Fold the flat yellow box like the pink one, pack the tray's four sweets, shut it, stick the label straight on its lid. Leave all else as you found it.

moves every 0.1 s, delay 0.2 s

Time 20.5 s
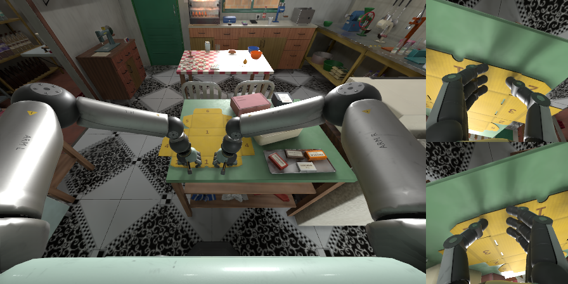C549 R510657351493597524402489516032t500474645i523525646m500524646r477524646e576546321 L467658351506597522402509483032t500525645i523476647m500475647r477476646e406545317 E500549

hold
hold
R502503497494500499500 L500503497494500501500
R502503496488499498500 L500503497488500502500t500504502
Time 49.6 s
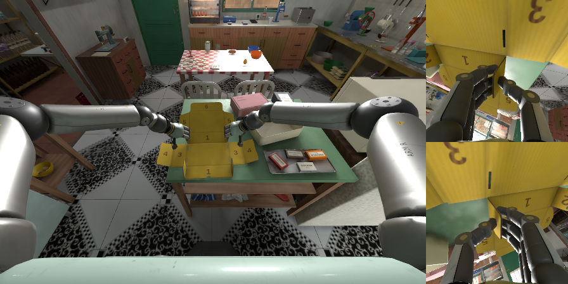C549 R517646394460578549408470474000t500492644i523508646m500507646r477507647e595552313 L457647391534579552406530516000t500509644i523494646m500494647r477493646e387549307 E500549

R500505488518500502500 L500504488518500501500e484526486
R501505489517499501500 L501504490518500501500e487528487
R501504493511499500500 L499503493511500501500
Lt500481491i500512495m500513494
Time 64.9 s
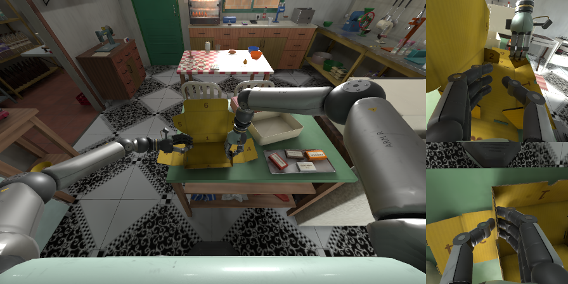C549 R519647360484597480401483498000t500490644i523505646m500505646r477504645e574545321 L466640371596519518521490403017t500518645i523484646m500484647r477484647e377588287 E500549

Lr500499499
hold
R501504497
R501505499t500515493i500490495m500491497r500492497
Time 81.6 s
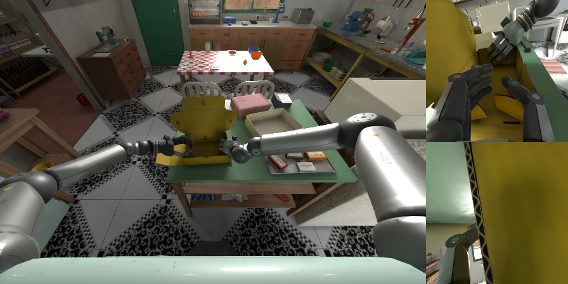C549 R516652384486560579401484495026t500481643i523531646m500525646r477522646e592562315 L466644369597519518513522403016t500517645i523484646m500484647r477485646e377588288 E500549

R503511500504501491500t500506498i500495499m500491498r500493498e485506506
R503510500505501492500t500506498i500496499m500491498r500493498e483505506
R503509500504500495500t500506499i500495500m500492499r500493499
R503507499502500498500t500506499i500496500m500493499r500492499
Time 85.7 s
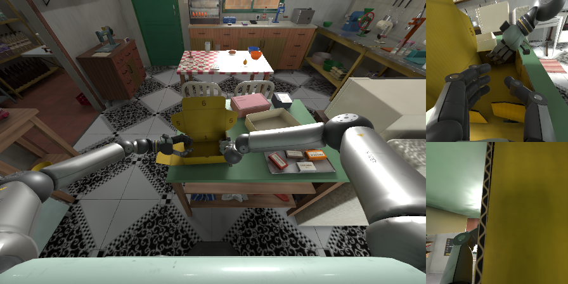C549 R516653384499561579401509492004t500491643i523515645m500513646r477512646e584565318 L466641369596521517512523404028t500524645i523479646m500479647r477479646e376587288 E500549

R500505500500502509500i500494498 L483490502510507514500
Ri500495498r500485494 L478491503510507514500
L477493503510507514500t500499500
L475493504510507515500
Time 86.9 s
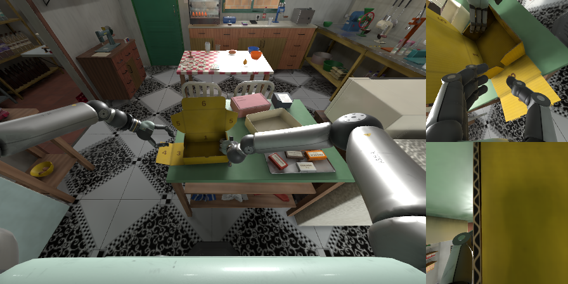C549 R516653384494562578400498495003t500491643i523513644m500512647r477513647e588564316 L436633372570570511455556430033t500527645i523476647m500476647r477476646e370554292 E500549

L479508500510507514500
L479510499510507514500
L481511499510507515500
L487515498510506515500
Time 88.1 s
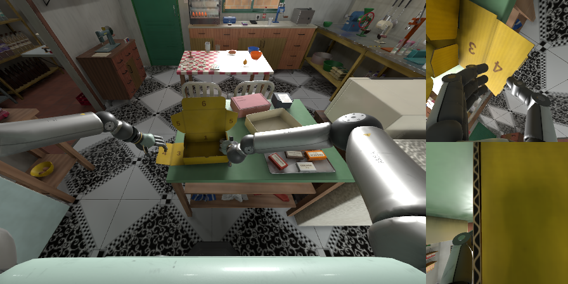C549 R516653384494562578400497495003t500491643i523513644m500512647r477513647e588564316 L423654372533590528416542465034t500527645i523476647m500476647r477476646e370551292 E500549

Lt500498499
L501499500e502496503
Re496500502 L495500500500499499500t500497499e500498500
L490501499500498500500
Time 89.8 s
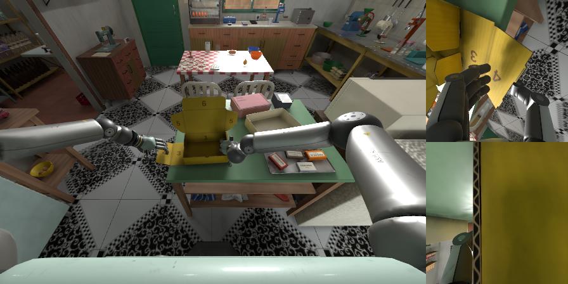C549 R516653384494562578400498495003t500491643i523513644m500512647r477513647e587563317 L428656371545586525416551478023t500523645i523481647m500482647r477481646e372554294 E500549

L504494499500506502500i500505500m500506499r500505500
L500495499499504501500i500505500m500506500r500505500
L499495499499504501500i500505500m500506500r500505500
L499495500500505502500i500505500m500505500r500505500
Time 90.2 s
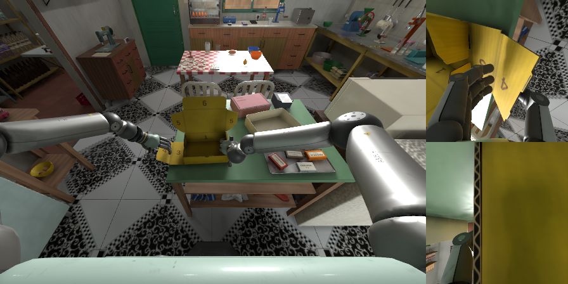C549 R516653384494562578400497494003t500491643i523513644m500512647r477512646e587563317 L432654371546587520413549488018t500524645i523487647m500489647r477487646e373552296 E500549

L500493500500505502500i500505500m500504500r500505500
L508484500500502505500i500505500r500505500e508485507
L517475500499501508500t500499500i500501500r500500499
L524472501499500510500t500493498i500502498m500503498r500502498
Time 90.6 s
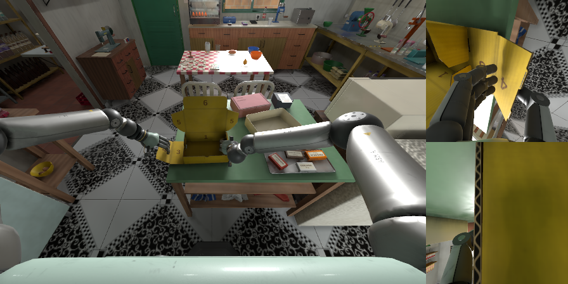C549 R516653384494562578400497494003t500491643i523513644m500512647r477512646e587563316 L432651371545588516412546493012t500524645i523492647m500495647r477492647e375548298 E500549

L529475501499500511500t500484495i500506497m500507496r500505497
L533479502499500511500t500475490i500510495m500511494r500510496
L535485501499500510500t500478490m500510495r500509496
L535489501499500509500t500482492i500508496m500511495r500509496e535487522
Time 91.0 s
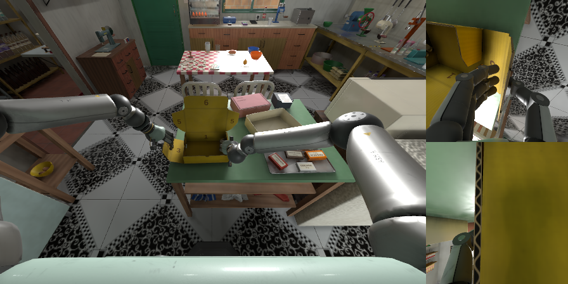C549 R516653384494562578400497494003t500491643i523513644m500512647r477512646e587563317 L441640372531594515406532494002t500518643i523497645m500499644r477496644e384539304 E500549

L533494501499500508500i500507497e537489521
Ri500499500 L532497501499500507500m500512495
L529500501500500505500r500510496
L518502500500500503500t500484493r500511495
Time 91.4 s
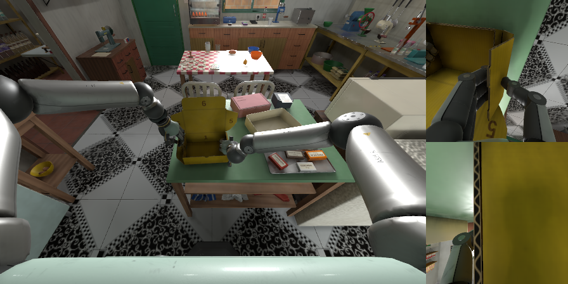C549 R516653384494562578400497495003t500491643i523513644m500512647r477513646e587563317 L453636373520597514402521493000t500515642i523500644m500499645r477497644e394535311 E500549

L507503500
hold
hold
Lt500492497i500503498m500507497r500506497
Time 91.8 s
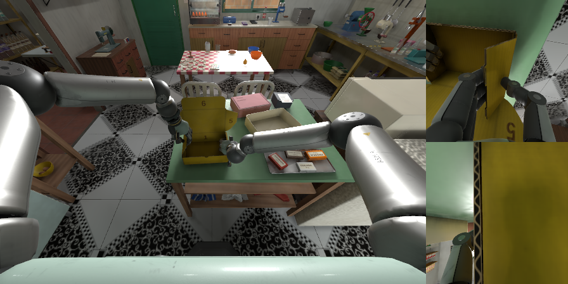C549 R516653384494562578400497495003t500491643i523513645m500512647r477513646e587563317 L461635373514598514401515494000t500515642i523500644m500499645r477497645e402534315 E500549

Lt500500499i500501500m500501500r500501500
Lt500501500i500499500m500499500r500499500
hold
Lt500501500i500499499m500499499r500499499
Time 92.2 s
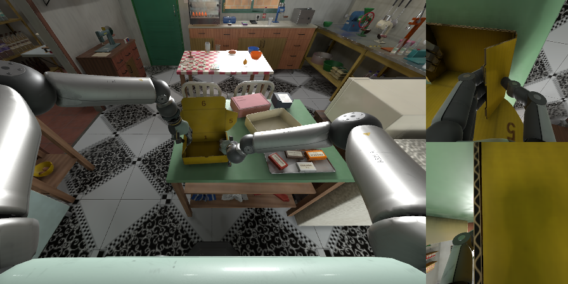C549 R516653384494562578400497495003t500491643i523513645m500512647r477513646e587563317 L461635373514598514401515494000t500516642i523499644m500499646r477496645e403534315 E500549

Li500499499m500499499r500499499
Lt500506501i500494500m500495500r500495500
Lt500514502i500483501m500488500r500487500
Lt500521503i500478502m500483500r500481500
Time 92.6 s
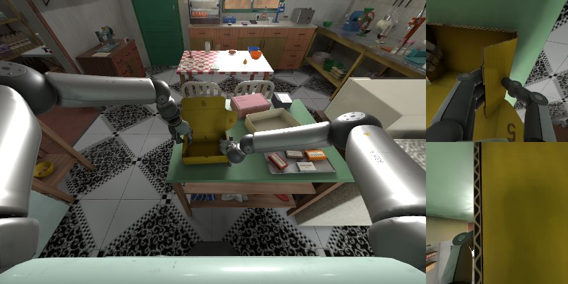C549 R515653384494562578400497495003t500491643i523513645m500512647r477513646e587563317 L461636373514598514401515494003t500517641i523497644m500496646r477494645e402534315 E500549

Lt500525502i500479502m500483500r500481501
Lt500527501i500483502m500481501r500484501
Lt500522500i500489501m500485501r500489501
Lt500516499
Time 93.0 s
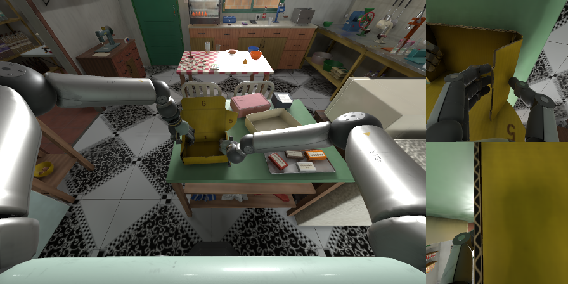C549 R515653384494562578400497495003t500491643i523513645m500512647r477513646e587563317 L461636373514598514401515493035t500534644i523478646m500482646r477478646e402534314 E500549

Lt500508499
Lt500502500r500499500
Lt500497501
Lt500493501
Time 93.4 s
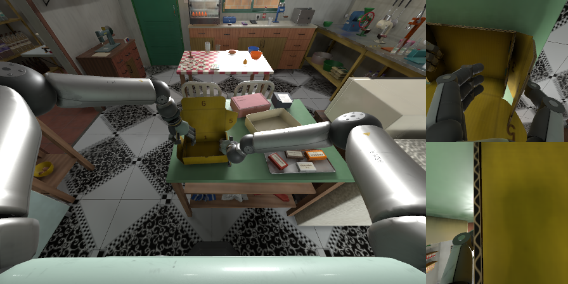C549 R515653384494562578400497495003t500491643i523513645m500512647r477513646e587563317 L461636373514598514401515493071t500556644i523468647m500467646r477467647e402534315 E500549

Lt500491501
Lt500490501
Lt500490500
Lt500491500
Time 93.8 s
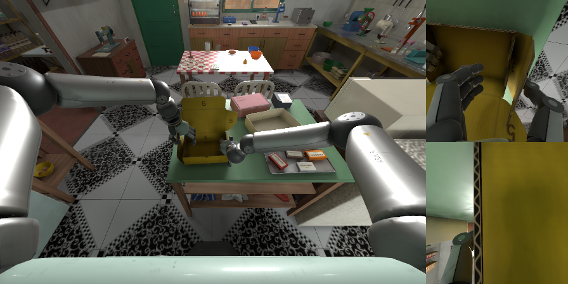C549 R516653384494562578400497495003t500491643i523513645m500512647r477513646e587563317 L461636373514598514401515493067t500552644i523467647m500467646r477467647e402534314 E500549

Lt500492500
Lt500493500
hold
hold
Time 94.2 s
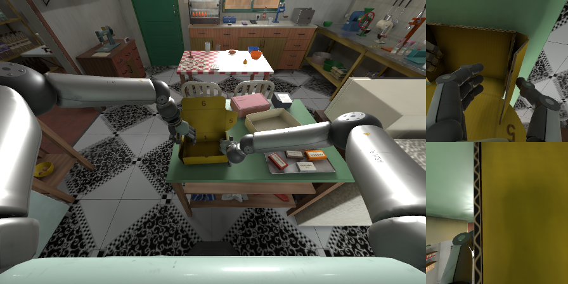C549 R516653384494562578400497495003t500491643i523513645m500512647r477513646e587563317 L461636373514598514401515493058t500543645i523467647m500467646r477467647e402534314 E500549

hold
hold
Lt500499500
Lt500500501
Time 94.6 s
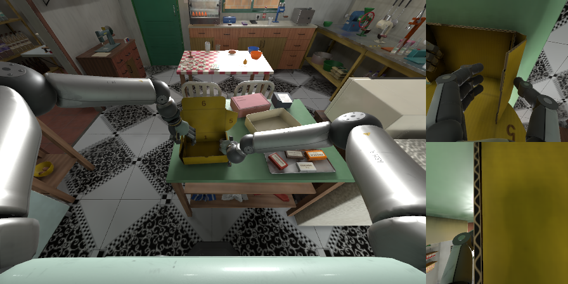C549 R516653384494562578400497495003t500491643i523513645m500512647r477513646e587563317 L461636373514598514401515493055t500540645i523467647m500467646r477467647e402534314 E500549

hold
Lt500501500
hold
Lt500501500
Lt500501500
hold
Rt500519489i500499500m500485493
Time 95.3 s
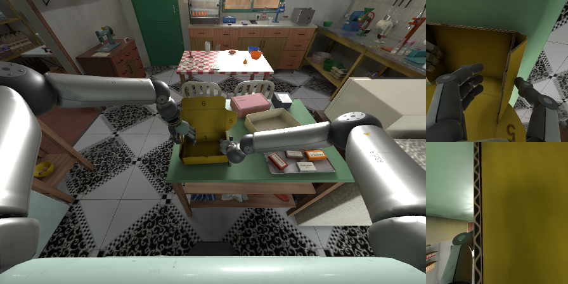C549 R516653384494562578400497495003t500491643i523513645m500512647r477513646e587563317 L461636373514598514401515493057t500541645i523467647m500467646r477467647e402534314 E500549

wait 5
Lt500501499
hold
hold
hold
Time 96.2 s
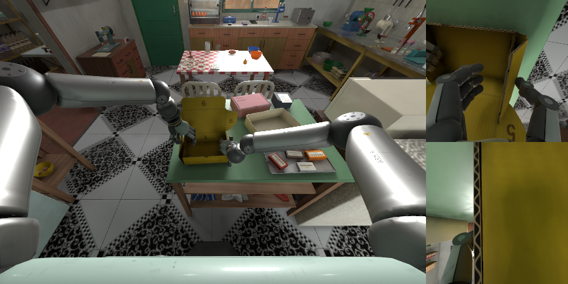C549 R516653384494562578400497495003t500491643i523513645m500512647r477513646e587563317 L461636373514598514401515493058t500543645i523467647m500467646r477467647e402534314 E500549

Lt500499500
hold
Lt500498501
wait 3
Lt500498500
L489496500500500496500
L469489500502500488500
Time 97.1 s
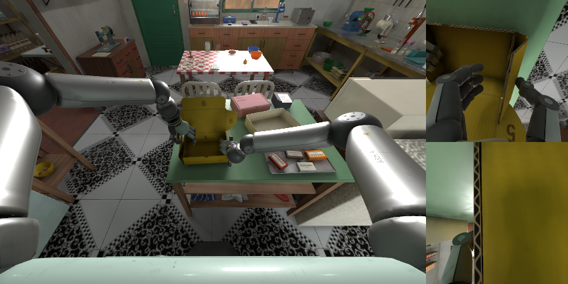C549 R516653384494562578400497495003t500491643i523513645m500512647r477513646e587563317 L461636373514598514401515493058t500543645i523467647m500467646r477467647e402534314 E500549

L452485500503499483500
L446487499503499482500t500499500e446509462
L446493500503499484500t500501500
L446499500503499486500t500499500
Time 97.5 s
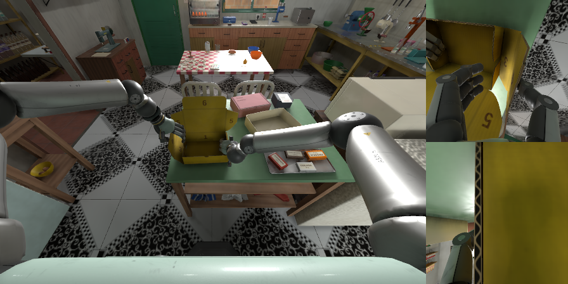C549 R516653384494562578400497495003t500491643i523514645m500512646r477513646e587563317 L444631373534592517407536493057t500541645i523467647m500467646r477467647e381537301 E500549

L447505499503499488500
L451510500503499489500t500498500
L464520500503499492500t500497500
L481534501503498496500t500497500e497518498
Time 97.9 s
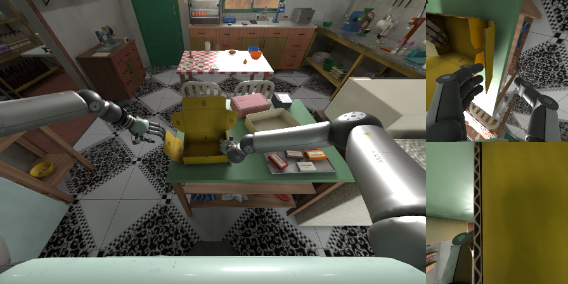C549 R516653384494562578400497495003t500491643i523513645m500512646r477513646e587563317 L422632373551583522416554494056t500541645i523467647m500467646r477467647e367544287 E500549

L499541502502498499500t500497500e505518508
L511539503502499500500t500497500e508520512
L521528503502498500500t500496500e508516512
L531511503502498500500
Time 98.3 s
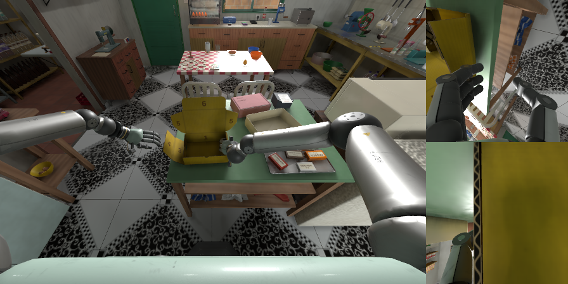C549 R516653384494562578400497495003t500491643i523513645m500512646r477513646e587563317 L418649374554580526418557494053t500538645i523467647m500467646r477467647e368552289 E500549

L537495503503498500500
L537483503503498500500
L535479504504498501500
L536480505505497501500
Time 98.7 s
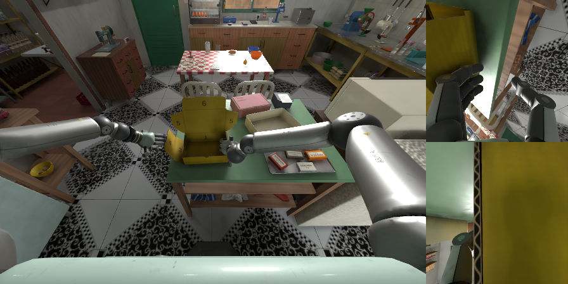C549 R516653384494562578400497495003t500491642i523513645m500512646r477513646e587563317 L430650376554579530418558494051t500536645i523467647m500467646r477467647e369554291 E500549

L537484505505496500500i500499500e507496510
L539488505505496500500e511497512
L537494504506496501500e512500514
L533499504506496503500i500492502e513503513
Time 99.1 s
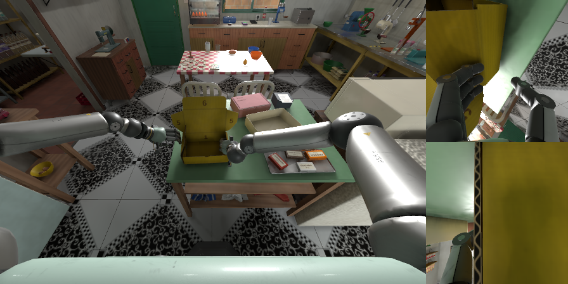C549 R516653384494562578400497495003t500491643i523513645m500512646r477513646e587563317 L447642379551577539418557494051t500535645i523473645m500467646r477467647e372551295 E500549

Rt500519490i500495498m500486494r500484493 L529503503506497505500i500484504e516505516
L522508501506496509500i500482504e516502516
L513508501506496512500i500489502
L507507500507496515500
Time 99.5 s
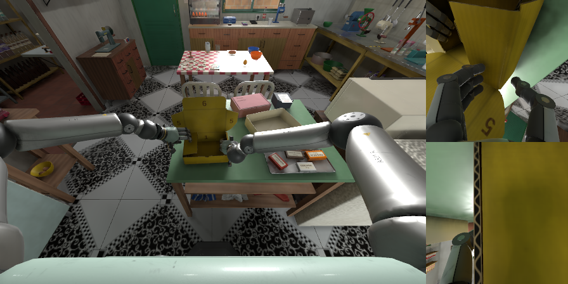C549 R516653384494562578400497495003t500491643i523512644m500512646r477512646e587564317 L458642380543576548414551494051t500535645i523466646m500467646r477467647e377552300 E500549

L504505499508496516500t500496500i500505500m500503500r500503500
L502505499507496514500t500495500i500499499m500505500r500505500
L501505499507497511500t500495500i500500499
L499506499508497508500t500495500m500505500r500505500
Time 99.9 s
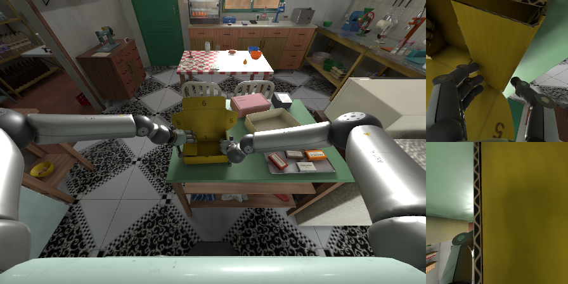C549 R516653384494562578400497495003t500491643i523512644m500512646r477512646e587563317 L460644380526578557406535494048t500534645i523461647m500468646r477468647e383551305 E500549

L498507499508497506500t500495499i500503500m500502500r500502500
L497507499507498505500t500495499i500505500
L497506499507498505500
L497506500506498505500t500495499i500506500m500503500r500503500
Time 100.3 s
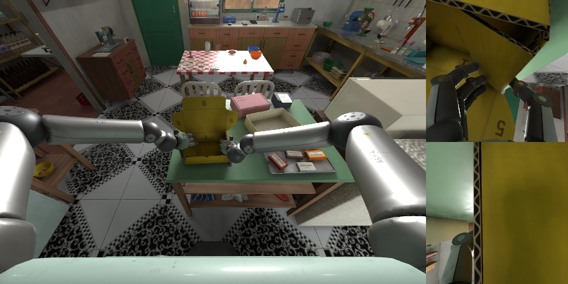C549 R516653384494562578400497495003t500491643i523512644m500512646r477512646e587563317 L459647380514573567403524494038t500528645i523460646m500473646r477473647e387553308 E500549

L497508501505499504500e507505504
L496508502505499503500i500505500e505505503
L496507501505499502500t500497500i500505500m500503500r500503500e503505502
L496508501504499502500t500497500e504504503
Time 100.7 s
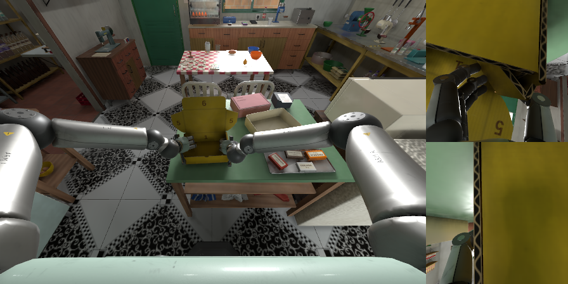C549 R516653384494562578400497495003t500491643i523512644m500512646r477512646e587563317 L458650381509568573402519494032t500524644i523464646m500475646r477475646e389555309 E500549

L497507501504499502500t500496499i500504500m500503499r500503499e503506502
L498506501504499503500t500496499i500504500m500504499r500503499e503510501
L498507500503499503500t500495499i500504500m500505499r500504499e502512500
L499507499503499502500t500495499i500504500m500505500e503512500
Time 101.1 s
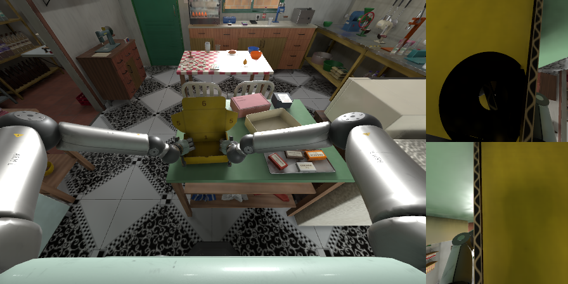C549 R516653384494562578400497495003t500491643i523512644m500512646r477512646e587564317 L456653381505563577402516494026t500521643i523469646m500477646r477478646e390558309 E500549

L499507499503499504500t500495499i500504500m500505500r500504500e505510502
L499509499503500507500t500494498i500504499m500506499r500504499e510508505
L500510499504500509500t500494499i500504499m500507499r500504500e513508507
L500511499505499509500t500494498i500505499m500508498r500504499
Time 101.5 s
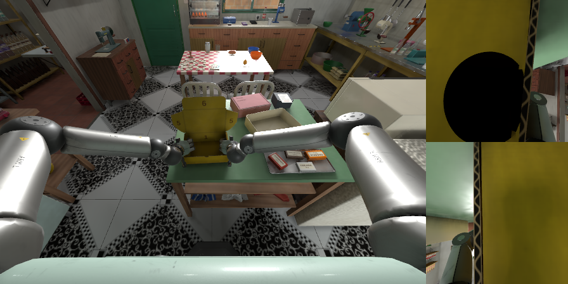C549 R516653385494562578400497495003t500491643i523512644m500512646r477512646e587564317 L456653382502562579401512493020t500516643i523473646m500479646r477482645e390561310 E500549

L500511499505499507500t500494498i500505499r500504499
L500510499504499504500t500494498i500505499m500509498r500505499
L500508499503500501500t500493498i500505499r500505499
L499506499503500500500t500493498i500505499m500509498r500506499
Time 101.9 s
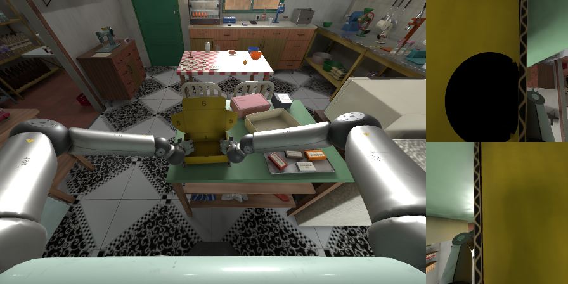C549 R516653385494562578400497495003t500491643i523512644m500512646r477512646e586564317 L456653382497563578400503493013t500512642i523476646m500481646r477485645e392564310 E500549

L499505499502500500500t500492497i500505499m500510498
L499504500501500500500t500491496i500506499r500507498
Ri500497499r500483492 L499503500500500500500t500490496m500511497r500508498
L499502500500500500500t500489495i500505499m500511497
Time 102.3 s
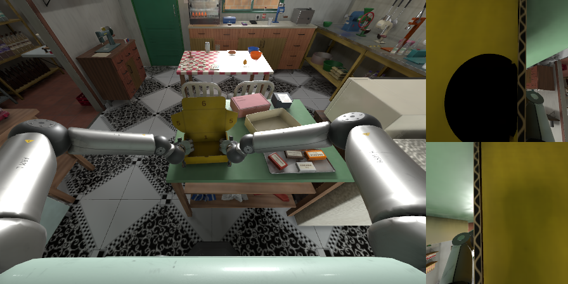C549 R515653384494562578400497495003t500491643i523512644m500512646r477512646e586564317 L456653381497564577400503494011t500511642i523478645m500482646r477485645e391563310 E500549

L499502500500500500500t500488495i500505499m500511497r500509498
Lt500487494i500505498m500512496r500509497
Lt500486494i500505499r500510497
hold
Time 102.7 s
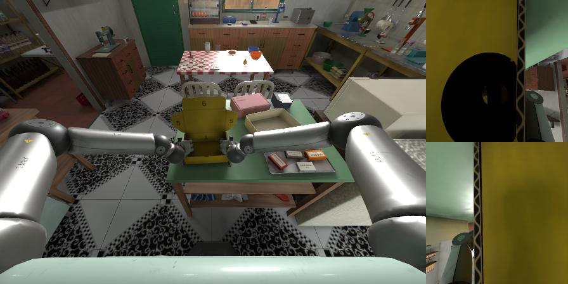C549 R516653384494562578400497495003t500491643i523512644m500512646r477512646e587564317 L456653381497565576400503494009t500510642i523481645m500484646r477486646e391563310 E500549

Lt500485493i500505499m500513496r500512496
hold
R499504500501500500500t500515493i500500499m500488495r500486494 L501502500500500501500t500487495i500504499r500510497
R498503502501499498500t500512495i500502500m500490496r500488495 L502502500501500503500t500491496i500501499m500510497r500508497
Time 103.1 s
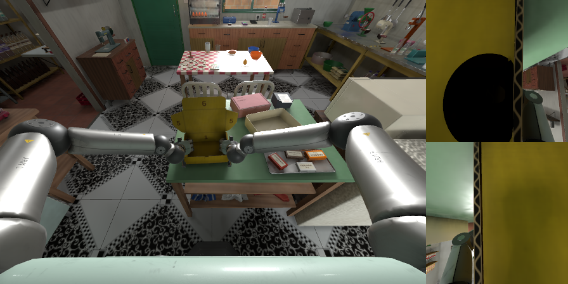C549 R516653384494562578400497495003t500491643i523512644m500512646r477512646e587564317 L456654381497564576400503494008t500510642i523482645m500484646r477486646e391563310 E500549

R498503503501499496500t500509497i500503501m500492497r500489496 L503503500502499505500t500493498i500499500m500508498r500506498
R498502505502499495500t500507497i500503501m500493497r500491496 L504504500502499506500t500495498m500507498
R498502504503499495500t500506498m500494498r500492497 L504505499502500505500t500496499i500498501m500506499r500505499
R498503503504500496500t500505498r500493497 L504506499503500505500t500497499i500500501m500505499r500503499
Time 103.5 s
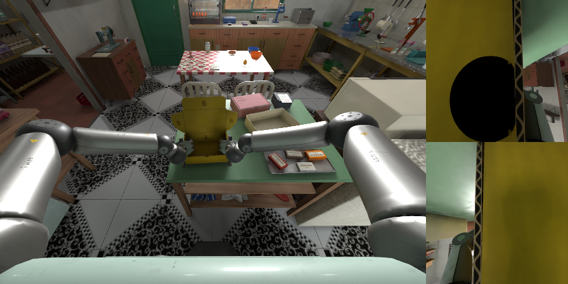C549 R516653385497562578400504493004t500490643i523515645m500512646r477512646e585564318 L456654382493563577400496494008t500510643i523481645m500485647r477487646e394565311 E500549

R498505502504500496500t500504499m500495499r500494498 L504507499505500505500t500497499m500504499
R498506502505501496500i500501500 L504508499506499505500t500498499r500501499
R498507502506501496500t500504499r500495498 L504509499506499505500r500501500
R498508502506501497500r500497499 L504510498506500505500i500499500
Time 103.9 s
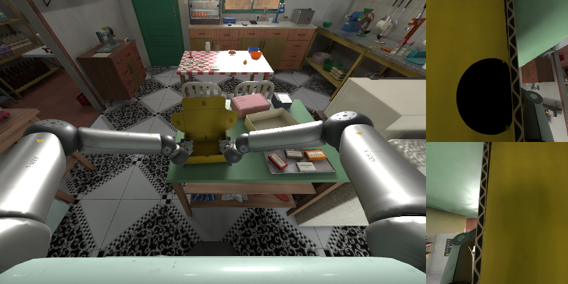C549 R515653386500560580401510492006t500489643i523516645m500513647r477511646e582564319 L456654382489561578401490495007t500511643i523481646m500487647r477489645e396566313 E500549

R498508502506501497500m500495498 L504511498506500505500t500498500
R499509501507502496500i500501500 L504512498506499505500
Rt500503499 Lt500497500i500501500m500503499r500501500
hold
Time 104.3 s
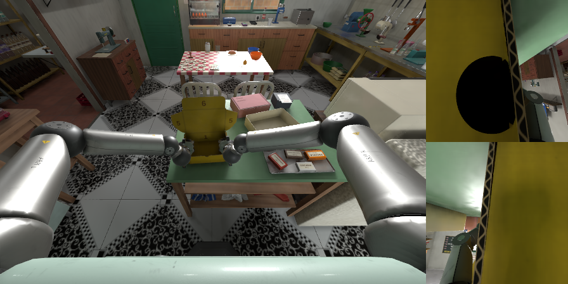C549 R515653386502560580402515491006t500490644i523518645m500513647r477511646e581565319 L456654383486560579401484495007t500512643i523480646m500487646r477489646e398568313 E500549

R498509501
Lt500496499r500501500
Lm500504499
R498508502505502502500t500509496i500496499m500491497r500494498 L504510498505499498500t500490496i500504499m500507498r500505499
R499508502503502507500t500517491i500492498m500487495r500489496 L503509498503499492500t500482491i500509497m500511496r500509497e504491503
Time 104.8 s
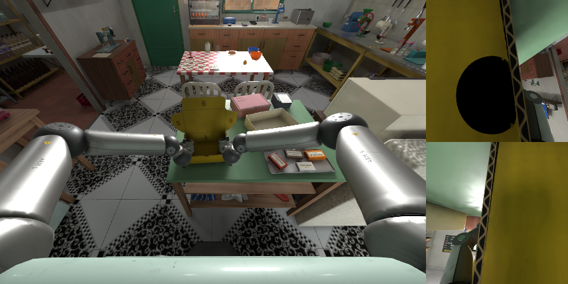C549 R515653386502560580402515491006t500490644i523518645m500513647r477511646e581565319 L456654383486560579401484495007t500512644i523481646m500487646r477490646e398568313 E500549

R499506502501503511500t500520489i500490497m500485494r500488495 L503507498502499488500t500479489i500510496m500513495r500510496e497486502
R500505502500503513500t500520489r500487495e507495498 L502505499501499487500t500478489i500508497r500511496e493490498
R500504502500501511500i500494498 L503504499500500490500r500511495e494494497
Ri500496499 L503504499501500495500i500503499r500512495e499497500
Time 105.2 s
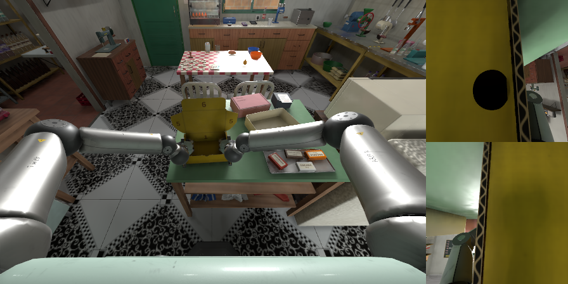C549 R515653386496563578400503493004t500490643i523513645m500512646r477511646e585563318 L456654382493563578400497493004t500511643i523488644m500489646r477490646e394564312 E500549

Ri500497499r500485494 Lm500512495r500513494
Lt500479489r500514494
Rm500487495 Lt500480490
R497503500t500510496i500499500m500494498r500493498 L505503498t500490496i500501500m500506498r500507498
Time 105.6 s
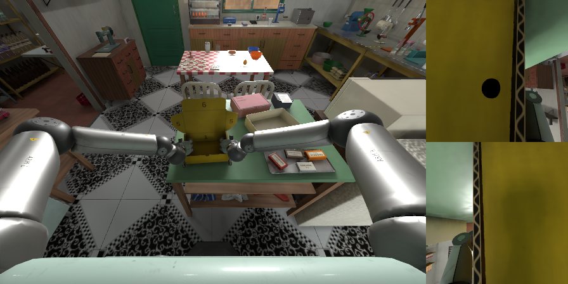C549 R516653386493562578400497493003t500490643i523512644m500512646r477512646e586562317 L456654382496563578400502493004t500510643i523488644m500489646r477489646e393563311 E500549

R496502500500500501500t500499500i500501500m500499500r500500501 L506502499499501499500t500501500i500499500m500500501r500500501
R494500500499500500500m500501500r500501500 L508500499499501500500m500499500r500499500
R493498500i500501500 L509498499499500500500
R492497500499500500500t500501499i500502500m500502499r500501499 L509497499499500500500t500499499i500498500m500498499r500498499
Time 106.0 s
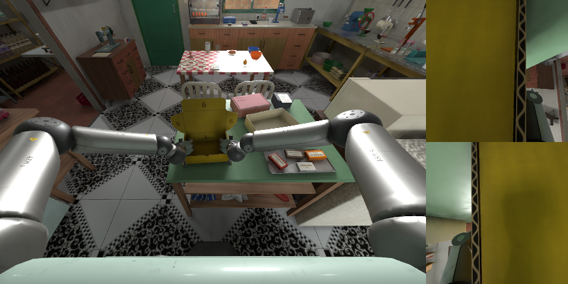C549 R515653386493563577400498493007t500487644i523513645m500512647r477513647e586562317 L457654382496563577400502493008t500514644i523488644m500489647r477489647e394563311 E500549

R492496499499500499500t500502499i500502500m500502500r500502500 L509496499498501501500i500498500m500497500r500497500
R494492496497500500500t500499498i500506500m500506500r500506500 L507492496496501500500t500500498i500494500m500494500r500494500
R498486492493500501500t500495498i500511501m500510500r500510500 L504486492493500498500t500504499i500489502m500490501r500490501
R502480488489499502500t500491498i500514502m500512500r500512500 L500481488490500497500t500508498i500485502m500488500r500488500
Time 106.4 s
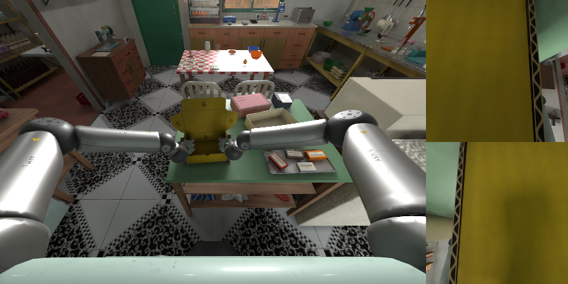C549 R513652385495564576400500493015t500481645i523514645m500514646r477514646e584563317 L458653381495565576400500493016t500520645i523486644m500487646r477486646e395564311 E500549

R505478487487499502500t500487499i500515502m500513500r500513500 L497478486488501496500t500513499i500484502m500487500r500487500e492486496
R506484490490500501500t500485500i500514501m500512500r500512500 L496482489490500497500t500515499i500485501m500487500r500487500
R503492495t500490501m500509500r500509500 Lt500510501
Rt500495501i500505500 Li500495500m500494500
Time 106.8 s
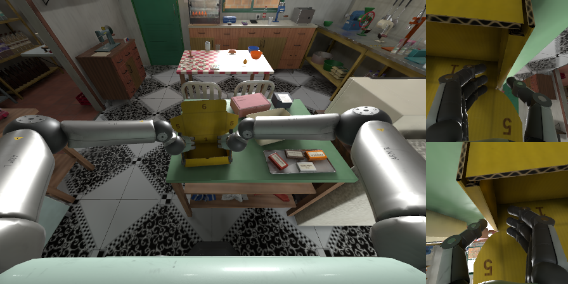C549 R515644380493576565400497493042t500469644i523532647m500529646r477529647e589558316 L458645376499576564400504494042t500531644i523468646m500471647r477471646e391559310 E500549

Ri500501500 Li500499500
Rm500502500r500502500 Li500501500
R501487495499502501500t500496500i500503500m500505500r500505500 L501490496498500499500i500502500
R503469489497506502500t500493500i500506500m500508500r500508500 L502476492495501498500i500500501m500501500
